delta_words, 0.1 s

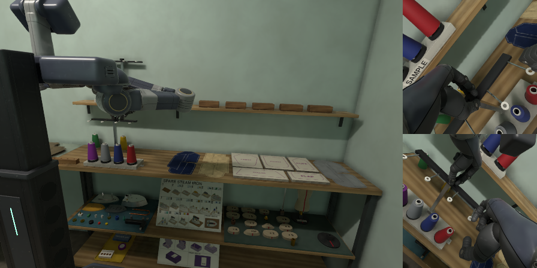R -395 226 1060, -1 100 8, -9 -8 99, 20, tips 17 23 106, 17 71 107, 6 43 74, -10 40 66, -22 39 60. L -492 240 1183, 0 100 -1, -47 -1 -88, 10, tips 19 -31 124, 23 -51 124, 6 -61 125, -10 -40 64, -21 -40 57. Base. Camera 522, 1 27 96, 100 -3 0

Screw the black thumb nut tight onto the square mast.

R away 1 tipaway 0 open 1t500499501i500500500m500500500r500500500l500500500 L up 1 away 2 cw 22 close 10t497478492i498509496m500508496r500500498l500500499 B500500500
